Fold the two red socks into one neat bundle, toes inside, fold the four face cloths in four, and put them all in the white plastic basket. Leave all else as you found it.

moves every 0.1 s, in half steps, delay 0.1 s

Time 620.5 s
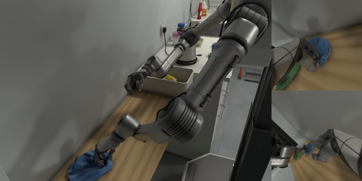C533 R489651487496540409400500505026t515530634i525572636m507572635r489573631e583617586 L452700416495600499597505523012t517459631i524432633m507428634r489428632e526600365

Lt498511504i500497502m500500501r500501500
Lt499505502i500498501m499500500r500504500
L505506498499500502500t500495499i500504499m500503499r500505500
Lt501485495i499509497m500506498
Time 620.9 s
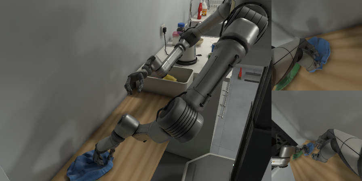C533 R489651487496540409400500505026t515530634i525572636m507572635r489573631e583617586 L452699416494600499597506523016t517461632i525430635m506427635r489430632e526600365

L505504498t502476490i498515495m500509497
Lt502478491i499513496m500508498r500501500
Lt500485494i499510497r500502500
L504500502t500489495i499510497m500505499r500503500
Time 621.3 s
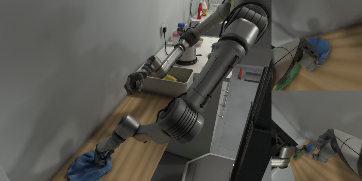C533 R489651487496540409400500504026t515530634i525572636m507572635r489573631e583617586 L452700415494600499597506523000t520446627i524437633m507435633r489433631e527601365

L504502502t500488495i499512496m500505499r500504500
L502502501499500502500t500488494i499513495m500505499
Lt500487494i498514495m500504499r500503500
L504504502t500487494r500503500
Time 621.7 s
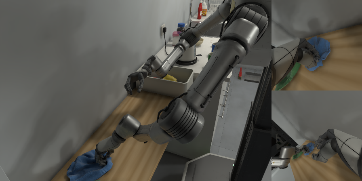C533 R489651487496540409400500505026t515530634i525572636m507572635r489573631e583617586 L452700415493600498597507523000t520444627i525437634m507440632r489437632e527601365

Lt500487494i498515495
Lt500486493m499503499
Lt500486493i498516494r500501500
Lt500486493r500501500
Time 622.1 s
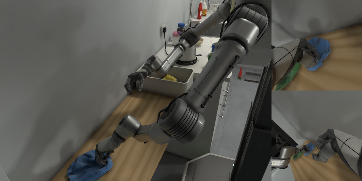C533 R489651487496540409400500505026t515530634i525572636m507572635r489573631e583617586 L452700415493600499597507523000t520444628i525437634m506442632r489439632e527601365

Lt500485493i497516494m500503500r500502500
Lt501485492
Lt501485492
L502504501t501484492i497518493m500503499r500501500
Lt501484492
Lt501484491
L504502502t501483491m500503499r500501500
L504498502499500497500t501483491
L502494501t501483491
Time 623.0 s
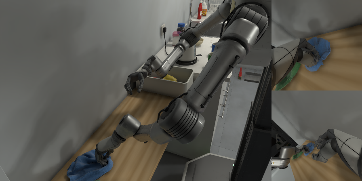C533 R489651487496540409400500505026t515530634i525572636m507572635r489573631e583617586 L452699416493600498597507523000t520443629i525437635m506444632r489442632e527601365

L502490501499500497500t501483491i497519493r500501500
L502486501499500497500t501483491i497520492
L502484501t501483491
L503482499501500498500t501483491m500503499r500501500
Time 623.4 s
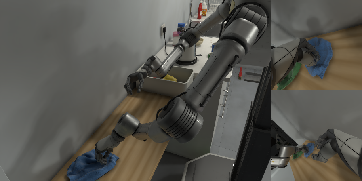C533 R489651487496540409400500505026t515530634i525572636m507572635r489573631e583617586 L452698416495600498597505523000t520443629i525436636m506445632r489443632e526599364

L500482500501498498500t501485492i497519492m500502499
L500484500t499497498i498513496m500498501r500498500
L497484501t497512504i499504499m501493503r500495500
L496484498500498500500t496522505i499497500m501489503r500492499
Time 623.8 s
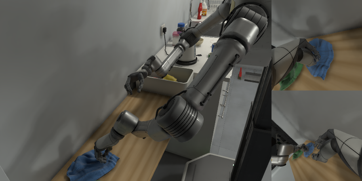C533 R489651487496540409400500505026t515530634i525572636m507572635r489573631e583617586 L452695415496600499597504524000t519446630i526437636m506444633r489441632e525597363

L496484498501498498500t497516504i499500499m501493502r500495500
L496484498501498498500t498513502i500496500m500494501r500494500
L496484500500498500500t499503500i500499500m500499500r500498500
L496486498t499505500i500495500m500496500r500496500
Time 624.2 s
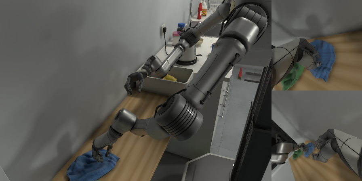C533 R489651487496540409400500505026t515530634i525572636m507572635r489573631e583617586 L450692415497600499597503526013t516464634i525435635m507435635r489434631e525595363

L496488498500498500500t500502500i500498500m500498500r500498500
L496488498500496500500t499505500i500495500m500495500r500495500
L495488497t500502500i500498500m500497500r500498500
L493488496500498500500t499505500i500495500m500495500r500495500
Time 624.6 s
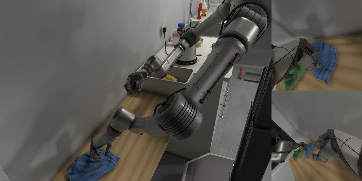C533 R489651487496540409400500505026t515530634i525572636m507572635r489573631e583617586 L449690414497600499596503528021t516468634i525431635m507431635r489430631e524594363

L493490496500496500500t500502500i500498500m500498500r500498500
L493490496t499505500i500495500m500495500r500495500
L494492499t500502500i500498500m500498500r500498500
L494492499500498500500t499505500i500495500m500495500r500495500
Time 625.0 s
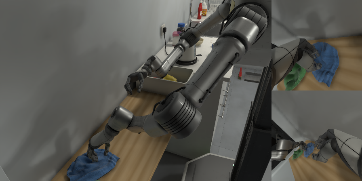C533 R489651487496540409400500505026t515530634i525572636m507572635r489573631e583617586 L447688413497600499596503529029t515472634i525426635m507426635r489426631e524593363

Lt499507500i500493500m500493500r500493500
Lt498510500i500490500m500490500r500490500
Lt498511500i500489500m500489500r500489500
Lt498511500i500489500m500489500r500489500
